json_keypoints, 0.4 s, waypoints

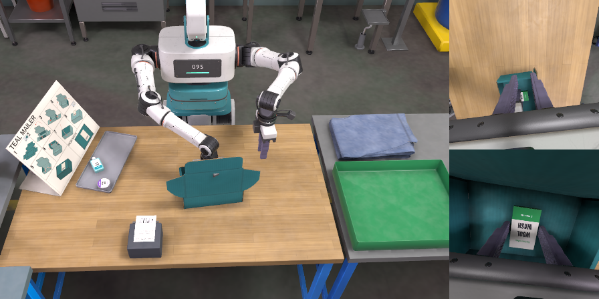R 539 37 18, 0 0 -100, 10 -99 0, 64. L 573 237 273, 0 0 -100, 99 10 0, 29. Base. Camera 1663 7 1491, -67 5 -74, 5 100 2
{"right": {"points": [539.0, 36.7, 138.5, 534.4, 78.3, 18.4, 542.9, -5.2, 18.5]}, "left": {"points": [573.3, 237.6, 393.1, 597.0, 239.9, 273.0, 548.7, 234.9, 273.2]}, "base": [0.0, 0.0, 0.000]}

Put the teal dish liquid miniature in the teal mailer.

{"right": {"points": [538.8, 36.8, 185.3, 534.1, 78.3, 65.3, 542.6, -5.1, 65.4]}, "left": {"points": [573.0, 237.7, 392.4, 596.7, 240.0, 272.4, 548.5, 235.0, 272.5]}, "base": [0.0, 0.2, 0.001]}
